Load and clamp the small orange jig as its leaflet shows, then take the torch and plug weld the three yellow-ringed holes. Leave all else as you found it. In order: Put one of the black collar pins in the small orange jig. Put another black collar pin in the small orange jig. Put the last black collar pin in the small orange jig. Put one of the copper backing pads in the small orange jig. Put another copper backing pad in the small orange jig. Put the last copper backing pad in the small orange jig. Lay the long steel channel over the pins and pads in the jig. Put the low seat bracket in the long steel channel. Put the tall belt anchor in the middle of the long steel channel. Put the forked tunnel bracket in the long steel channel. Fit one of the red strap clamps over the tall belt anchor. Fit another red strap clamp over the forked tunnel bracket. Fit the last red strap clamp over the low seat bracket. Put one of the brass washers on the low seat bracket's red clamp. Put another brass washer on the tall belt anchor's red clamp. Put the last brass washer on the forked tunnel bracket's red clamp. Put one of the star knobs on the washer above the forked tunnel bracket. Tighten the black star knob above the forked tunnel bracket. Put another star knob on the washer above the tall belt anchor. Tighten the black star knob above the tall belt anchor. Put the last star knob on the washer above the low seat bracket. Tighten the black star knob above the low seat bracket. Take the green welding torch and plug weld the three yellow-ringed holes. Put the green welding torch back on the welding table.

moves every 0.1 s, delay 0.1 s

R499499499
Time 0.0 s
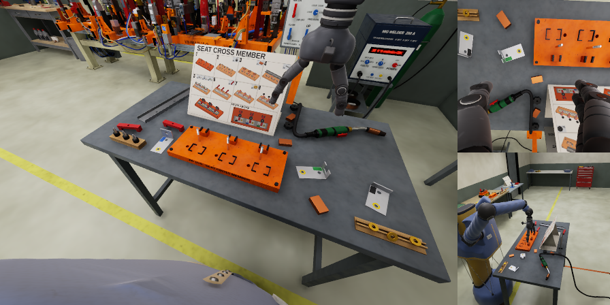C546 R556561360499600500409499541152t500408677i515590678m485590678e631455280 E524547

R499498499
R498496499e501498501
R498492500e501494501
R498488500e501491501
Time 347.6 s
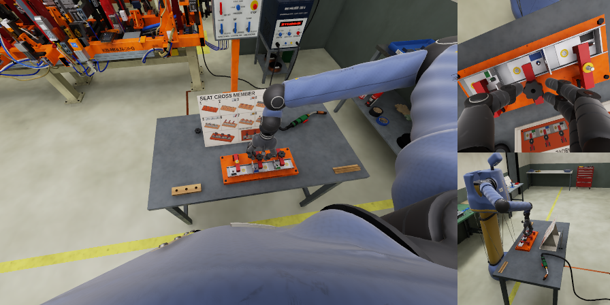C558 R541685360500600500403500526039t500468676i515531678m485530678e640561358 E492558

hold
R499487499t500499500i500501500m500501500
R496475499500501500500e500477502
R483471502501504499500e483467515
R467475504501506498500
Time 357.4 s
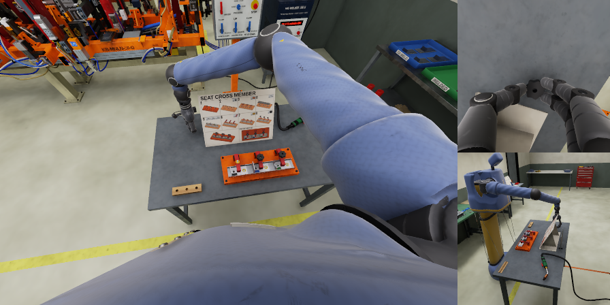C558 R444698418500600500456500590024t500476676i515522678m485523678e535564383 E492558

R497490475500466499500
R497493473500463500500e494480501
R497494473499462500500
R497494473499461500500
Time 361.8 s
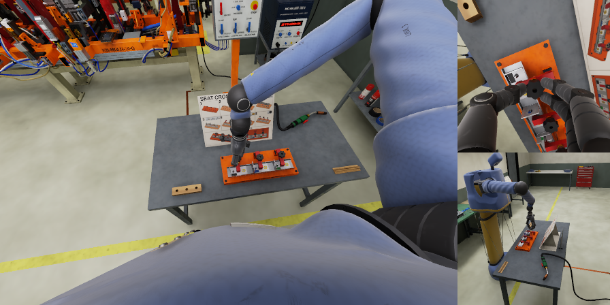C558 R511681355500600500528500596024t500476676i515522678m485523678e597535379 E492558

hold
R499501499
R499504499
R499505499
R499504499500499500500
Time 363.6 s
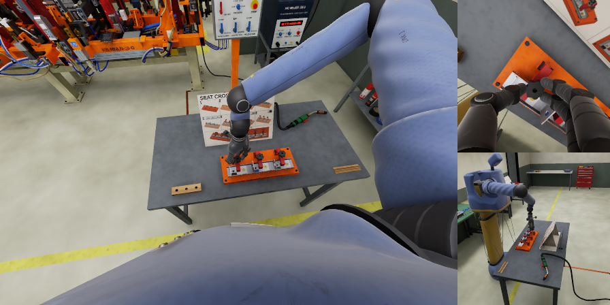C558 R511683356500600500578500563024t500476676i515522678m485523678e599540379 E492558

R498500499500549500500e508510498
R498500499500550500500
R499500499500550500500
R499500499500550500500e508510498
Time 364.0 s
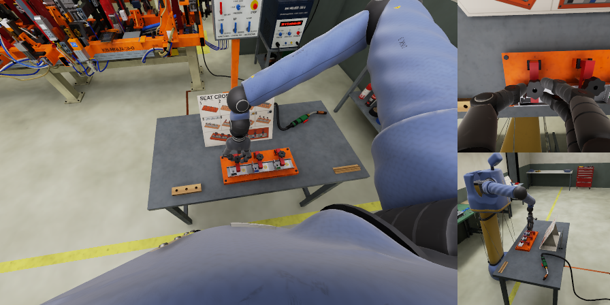C558 R511684356500600500600500497024t500476676i515522678m485523678e601544379 E492558

R499500499500549500500
R499500499500549500500
R499500499500550500500e509510497
R499500499501550500500
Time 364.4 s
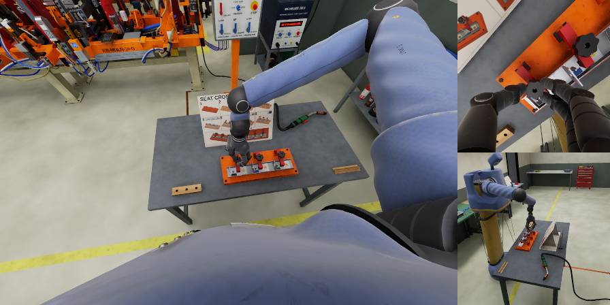C558 R511685356500600500574500432024t500476677i515522678m485523678e604549378 E492558

R499500499501550500500
R499500499500549500500e508509497
R499500499500549500500
R498500499500550500500
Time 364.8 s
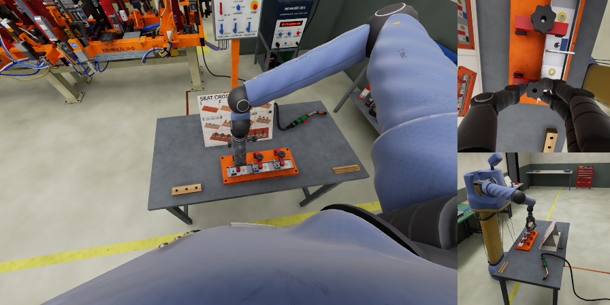C558 R512684356500600500511500401024t500476677i515522678m485523678e606551377 E492558

R498500499500550500500e507510497
R498500498500550500500
R498500498501550500500e507507498
R498500498501550500500
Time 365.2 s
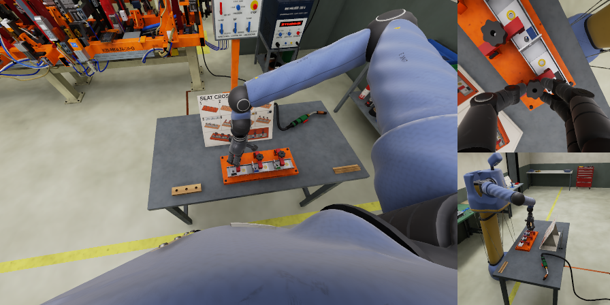C558 R512684356500600500443500418024t500476677i515522678m485523678e607555376 E492558

R498500499500549500500
R498500499500549500500e506509497
R498500499500549500500
R498499498500550500500e505508497
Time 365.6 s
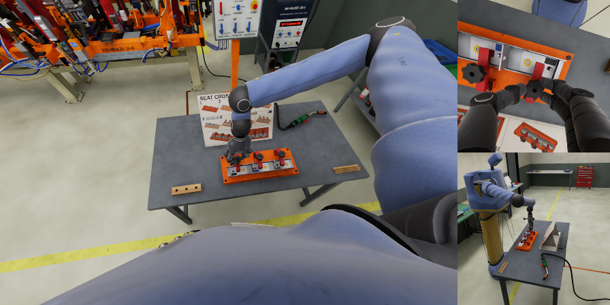C558 R512684356500600500403500474024t500475677i515522678m485523678e609558376 E492558

R498499498500550500500
R498500499500550500500e504508497
R498499499500549500500
R498499499500549500500e504508497
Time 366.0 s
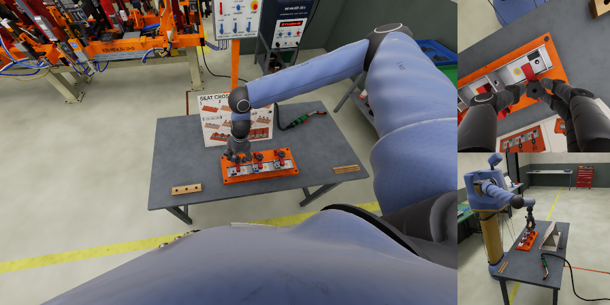C558 R512684355500600500410500544024t500475677i515522678m485523678e610561375 E492558

R498500499500545500500
R498499499500528500500
hold
hold
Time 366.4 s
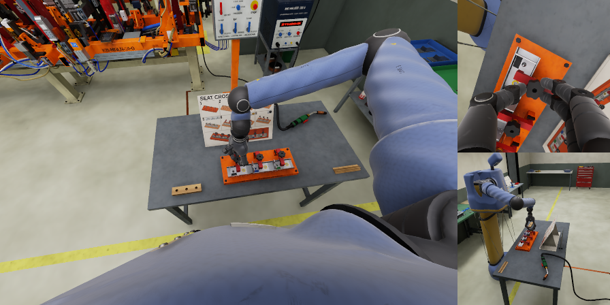C558 R512684355500600500450500587024t500475677i515522678m485523678e611564374 E492558

Rt500519493i500485495m500484494e500496500
R498499499500498500500t500510497i500493498m500492498
R499498499500495500500t500499500i500501500m500500501e499489501
R499498499500489500500t500499500i500502500m500502500e497481503
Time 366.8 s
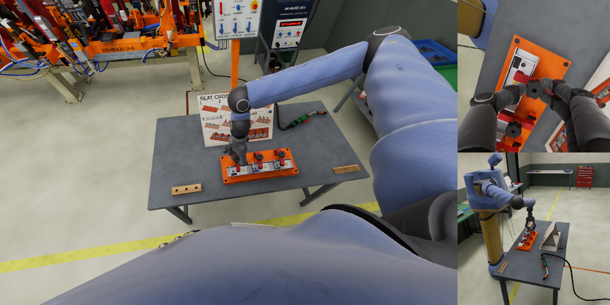C558 R512684355500600500450500587024t500475677i515522678m485523678e610562375 E492558

R499499499500482500500t500498500i500503500m500503500
R500499499500469500500t500497499i500503499m500504499e500492500
R501499499500457500500t500495500i500506500m500506500
R500498499500451500500t500496500e500493500
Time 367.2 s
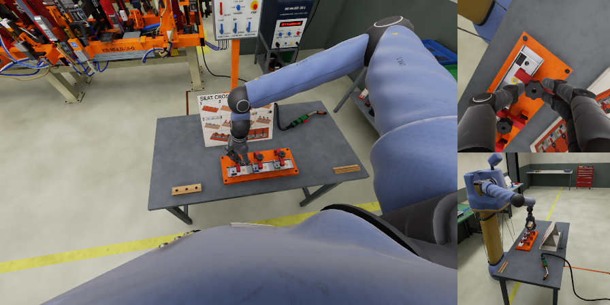C558 R512684355500600500429500570031t500472677i515525678m485526678e608557376 E492558

R500499499500450500500t500498500m500503500e499493500
R500499500500450500500m500501500
R499499500500450500500t500501500e500491501
R499498500500451500500
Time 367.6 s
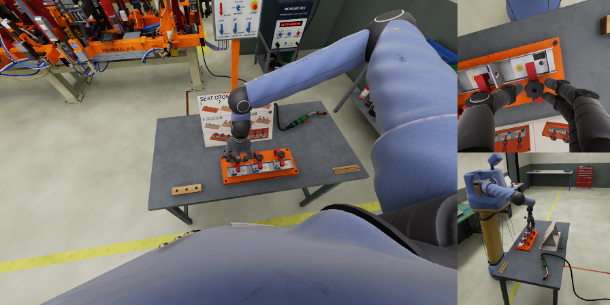C558 R512685355500600500400500506039t500468677i515529678m485530678e607554376 E492558

R499498500501453500500e504500499
R499499499500454500500
R499499499500453500500
R499499500500451500500
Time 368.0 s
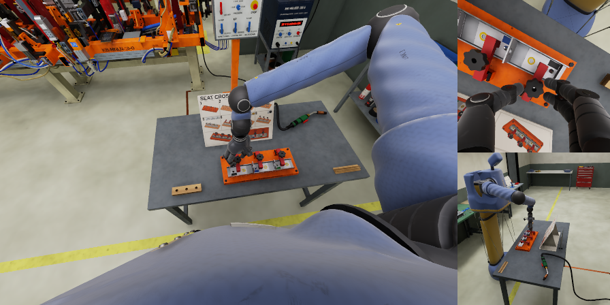C558 R512684356500600500420500440038t500469677i515529678m485530678e607552377 E492558

R499499500500451500500e500492501
R498499500500450500500
R498498499501450500500
R499499498501450500500e498493501
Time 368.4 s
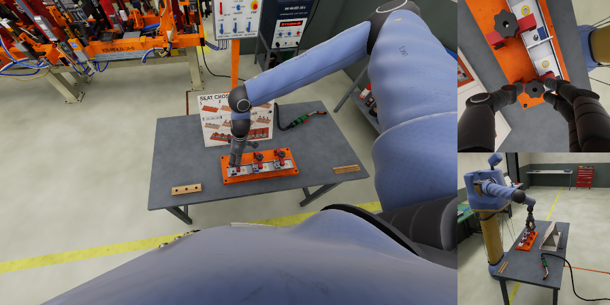C558 R512684356500600500479500402038t500469677i515529678m485530678e605549377 E492558

R499499499500451500500
R498498499500451500500e497492501
R498498499500450500500
R498499499500450500500e496492501
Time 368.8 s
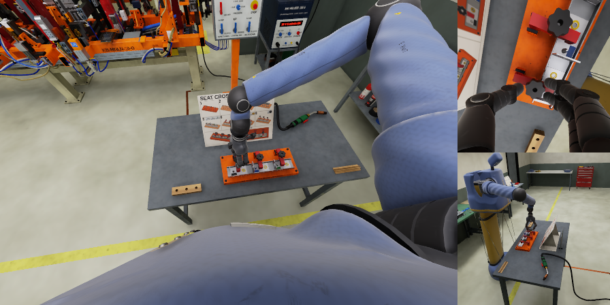C558 R511684356500600500549500413038t500469677i515529678m485530678e603546378 E492558

R498499498500450500500
R499499498500450500500e496490501
R499498498500451500500
R499498498500451500500
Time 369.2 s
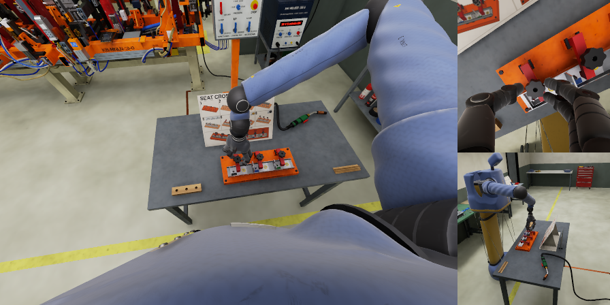C558 R511684356500600500595500467038t500469677i515529678m485530678e600542379 E492558

R499500498500451500500e499494500
R499499498500450500500
R499498498500450500500e498491500
R500498498500450500500e498490500
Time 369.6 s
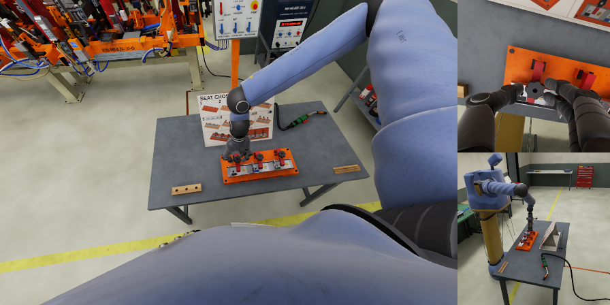C558 R511684356500600500592500538038t500469677i515529678m485530678e597538380 E492558

R500499498500450500500
R500499498500451500500e498491500
R500499498500453500500
R499498499500468500500
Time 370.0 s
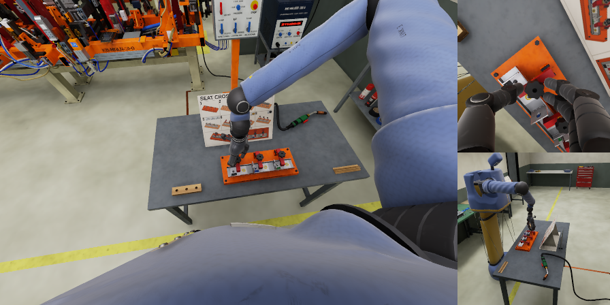C558 R511684355500600500544500590038t500469677i515529678m485530678e595534380 E492558

hold
R499499499500498500500
hold
Rt500504500i500496500m500496500
